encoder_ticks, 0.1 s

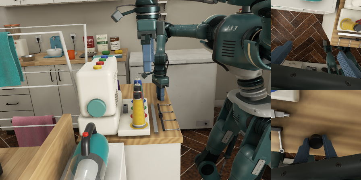R joints 94 51 -118 123 -102 68 61, 356 -199 13, 0 0 -100, 21 -98 0, 31. L joints 133 43 -121 78 -61 97 -167, 501 306 328, 0 0 -100, -26 -96 0, 110. Torso joints 439. Base. Camera 618 960 480, -10 -94 -33, -99 13 -5
3117,2623,702,3442,889,2819,2746,31,3560,2538,669,2930,1353,3157,143,110,439,0,0,2048

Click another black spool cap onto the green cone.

3116,2627,702,3446,884,2816,2748,0,3560,2537,669,2930,1353,3157,143,110,439,0,0,2048
